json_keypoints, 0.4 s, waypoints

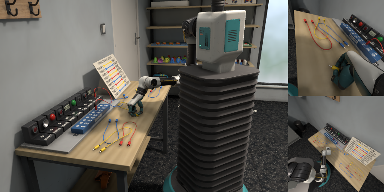R 378 -226 716, -1 24 -97, 100 6 0, 1, tips 18 35 106, 18 57 108, 6 44 66, -9 40 59, -21 40 53. Base. Camera 878 947 1307, -40 -85 -34, -90 44 -3
{"arm": {"points": [380.2, -255.1, 832.5, 368.2, -226.5, 716.1, 388.8, -225.3, 716.1], "thumb": [17.6, 35.0, 105.5], "index": [18.4, 57.1, 107.8], "middle": [6.2, 44.0, 66.1], "ring": [-9.5, 40.5, 58.6], "little": [-21.3, 40.2, 53.4]}, "base": [0.0, 0.0, 0.000]}

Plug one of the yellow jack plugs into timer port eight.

{"arm": {"points": [362.6, -240.5, 831.9, 350.8, -211.9, 715.5, 371.3, -210.6, 715.5], "thumb": [18.3, 41.6, 102.5], "index": [19.5, 50.3, 104.4], "middle": [6.2, 45.0, 63.0], "ring": [-9.5, 41.3, 56.6], "little": [-21.2, 40.8, 52.3]}, "base": [0.1, 0.1, 0.000]}
